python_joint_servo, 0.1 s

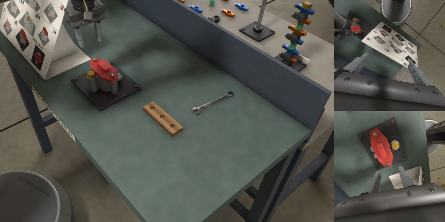R joints 98 39 -114 124 -71 -6 110, 427 -261 166, 1 0 -100, -89 46 -1, 50. L joints 148 -7 -130 98 -33 51 -159, 458 -8 447, 0 0 -100, 0 100 0, 110. Torso joints 853. Base. Camera -260 -934 803, 61 34 -72, 50 -86 2
right.servo_j([1.711, 0.684, -1.985, 2.169, -1.237, -0.100, 1.928])
right.gripper.move(0.050)
left.servo_j([2.578, -0.119, -2.267, 1.706, -0.578, 0.888, -2.784])
left.gripper.move(0.110)
torso.move(0.853)
base.move(0.000, 0.000, 0.000)

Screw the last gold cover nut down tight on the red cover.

right.servo_j([1.819, 0.698, -1.985, 2.275, -1.256, -0.020, 2.015])
left.servo_j([2.577, -0.122, -2.267, 1.703, -0.578, 0.889, -2.784])
